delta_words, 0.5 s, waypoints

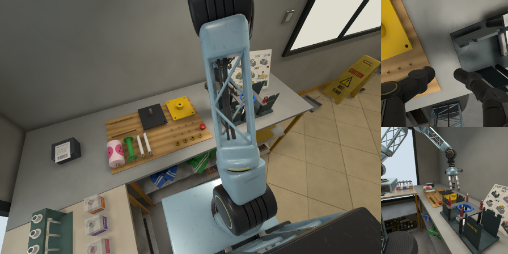R 156 656 762, -3 100 8, 100 3 0, 30, tips 0 -28 176, 30 124 157, 0 26 179, -30 124 157. Base. Head -19 53. Camera 888, 0 80 60, 100 0 0

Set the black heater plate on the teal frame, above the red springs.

R left 126 down 19 near 6 tipnear 1 ccw 33 tipright 3 close 1t500500500i500500500m500500500r500499501
